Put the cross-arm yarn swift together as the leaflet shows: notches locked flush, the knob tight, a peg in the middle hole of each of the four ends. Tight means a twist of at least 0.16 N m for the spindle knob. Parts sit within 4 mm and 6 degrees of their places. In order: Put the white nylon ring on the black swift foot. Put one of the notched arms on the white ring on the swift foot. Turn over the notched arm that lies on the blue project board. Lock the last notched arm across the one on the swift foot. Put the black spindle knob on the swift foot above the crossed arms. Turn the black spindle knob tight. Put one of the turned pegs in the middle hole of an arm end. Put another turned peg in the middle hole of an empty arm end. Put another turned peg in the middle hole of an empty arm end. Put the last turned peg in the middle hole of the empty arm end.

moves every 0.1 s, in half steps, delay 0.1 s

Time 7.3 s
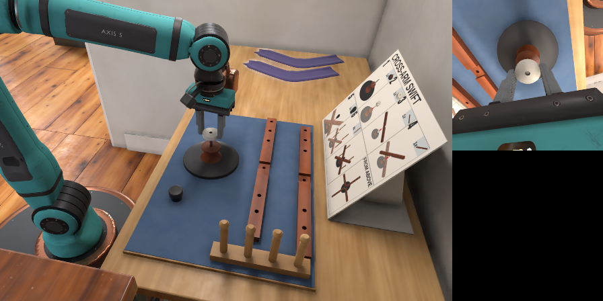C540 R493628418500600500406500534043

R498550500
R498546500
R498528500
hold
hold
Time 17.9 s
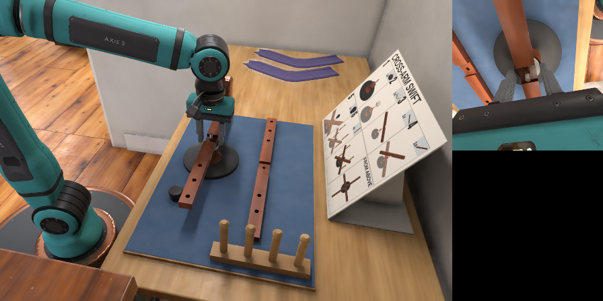C540 R493633418500600500402500521047

R550450549500500500497
R575482572
R587506583
R592520588
R592524588
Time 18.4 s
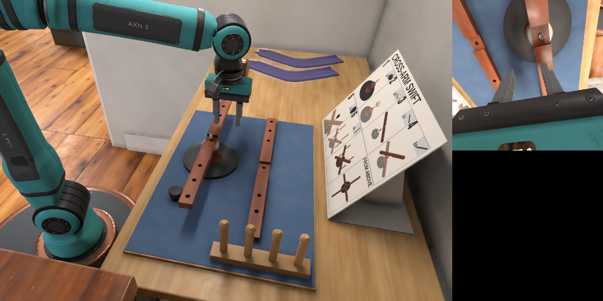C540 R506627430500600500402500521046

R592524588
R592524588
R592526588
R592528588
R590532586
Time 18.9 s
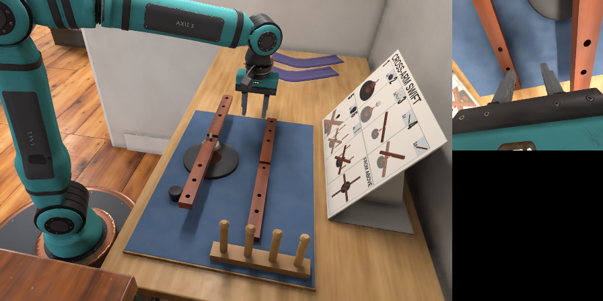C540 R526632448499600500402499521046

R585536580
R564542559
R537544536
R515532516
hold
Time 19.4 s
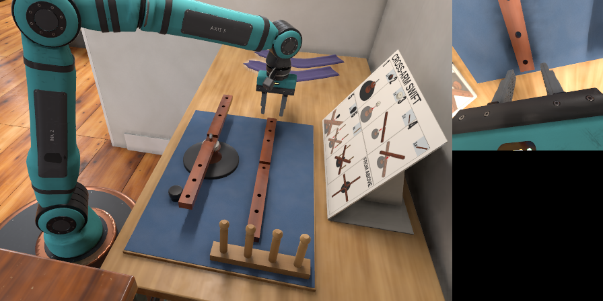C540 R540641462499600500402499521046

hold
hold
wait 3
R497496495
hold
hold
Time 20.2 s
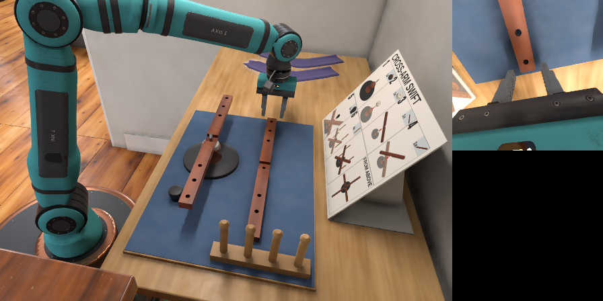C540 R540642462500600500402500521046

hold
hold
R499516498
R499534498
R500542498
R500536500
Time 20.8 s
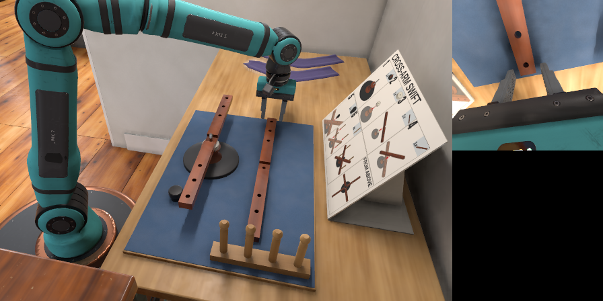C540 R540646462500600500402500521046

R498522500
hold
hold
R499498498500500500476
hold
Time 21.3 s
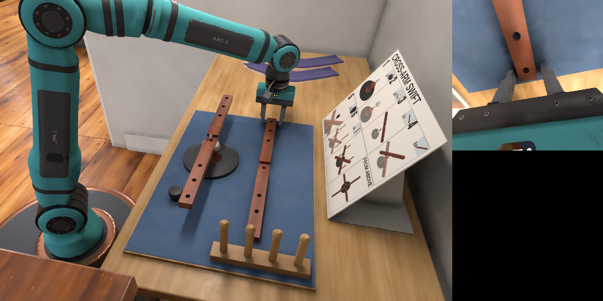C540 R540650462500600500402500521046

hold
hold
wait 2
R482462500487496501500
R465426502474490504500
R447392499462486505500
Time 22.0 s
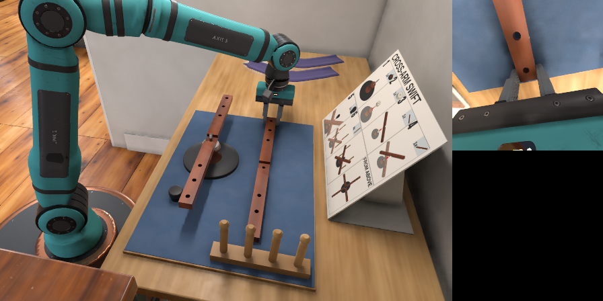C540 R539648462499600497402500520029

R439378496453486507500
R439372487451486507500
R439372479449486506500
R439372473449484506500
R438372466448484504500
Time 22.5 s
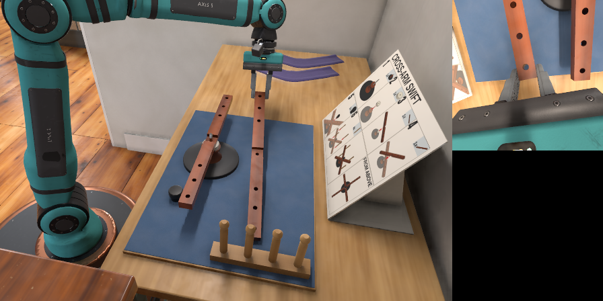C540 R528623460497594466400501509030

R440374459448486504500
R442376451448486502500
R444378443449486500500
R447382440449486500500
R452390437451486498500
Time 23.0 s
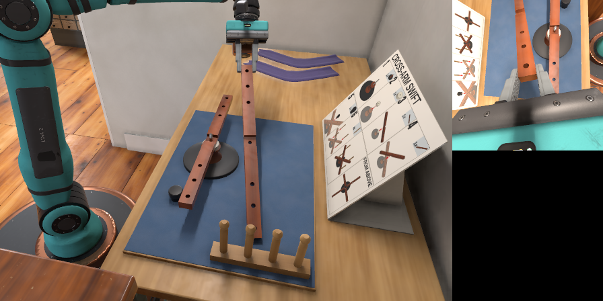C540 R516598451502576435400500497030

R459406441457492492500
R473434458472520464500
R485464478488550431500
R496486491502570408500
R497494495507576397500
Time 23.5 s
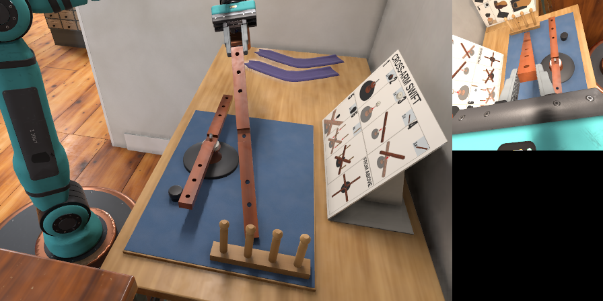C540 R510583442507560420403524509030

R497496497507578393500
R497498497510578391500
R499498498510578391500
R499498498510578391500
R497498497510578391500
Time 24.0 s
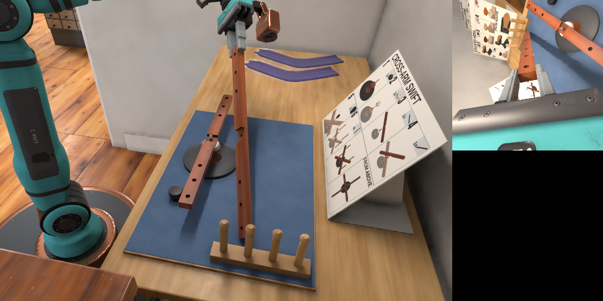C540 R510583442507559419465577553030

R496498499510578391500
R496498499510576391500
R498498500512576392500
R499498498514576390500
R499498498514578390500
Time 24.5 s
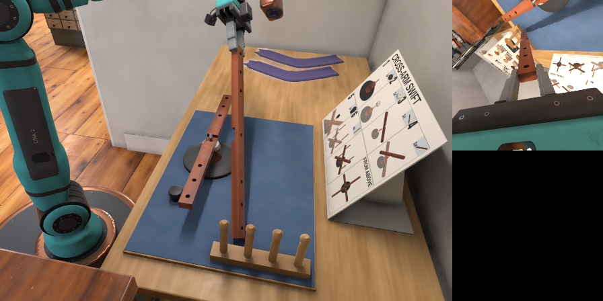C540 R510583442507558419558564550030

R499498498512578390500
R501504502513574396500
R510526519519558429500
R520550536529538464500
R533576551537522491500
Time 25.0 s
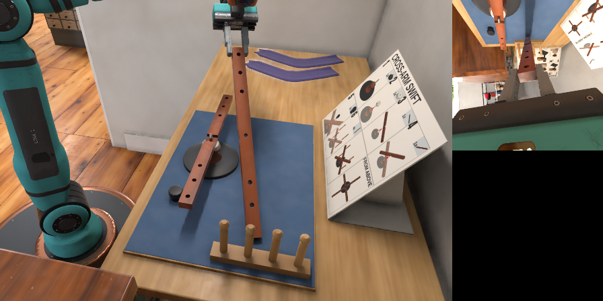C540 R510585444507561421599503511029

R540592557543516500500
R544600556545514501500
R545604554548514499500
R548606549548514499500
R550608541550514498500
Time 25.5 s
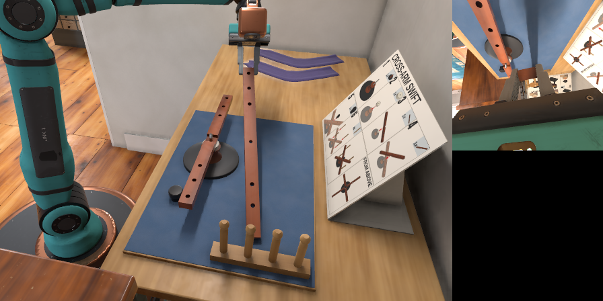C540 R519606455499582442600500498030

R553610536548514497500
R555612530548514495500
R556614524548514495500
R555614518547514493500
R555612509547514493500
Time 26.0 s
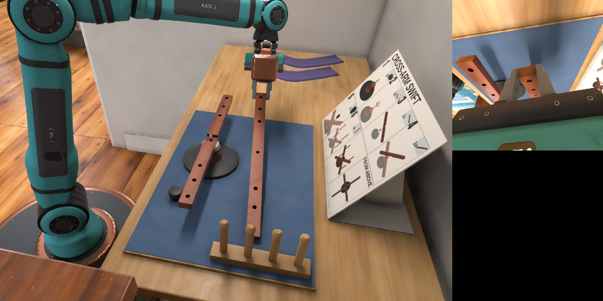C540 R531630463496596473599500488030

R552608504545514492500
R541586500537510492500
R528558496526506494500
R515528497
R505510497507502498500
